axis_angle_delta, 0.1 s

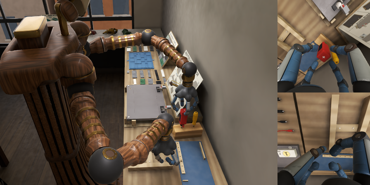R 454 -414 129, 0 0 -100, 81 58 0, 15, tips 0 0 178, 34 0 132, 0 34 132, -34 0 132. L 675 -144 237, 1 1 -100, 14 99 1, 66, tips 0 42 179, 43 0 179, 0 -43 179, -43 0 179. Base. Camera 181 -1121 1097, 17 80 -57, 98 -21 -1

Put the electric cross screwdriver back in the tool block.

right position: 0.0 0.0 0.0; gripper: 1.5; thumb: 0.0 -0.1 0.1; index: 0.0 0.0 0.0; middle: 0.0 0.0 0.0; ring: 0.0 0.0 0.0
left position: -1.3 2.3 2.6; rotation: 0.28 0.96 0.03 0.2; gripper: 6.5; thumb: 0.0 0.0 0.0; index: 0.0 0.0 0.0; middle: 0.0 0.0 0.0; ring: 0.0 0.0 0.0
base: 0.0 0.0 0.0
